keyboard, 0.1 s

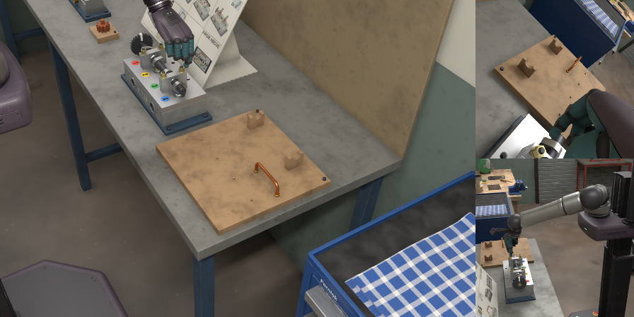R -120 830 1247, 0 100 0, 68 0 -74, 13, tips 15 27 124, 15 67 125, 7 44 74, -10 40 66, -22 39 60. Base. Camera 971, 2 69 73, 100 -3 0

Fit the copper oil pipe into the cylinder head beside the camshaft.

> z2 thumb 0 -2 1 index 0 3 1 middle 0 -1 3
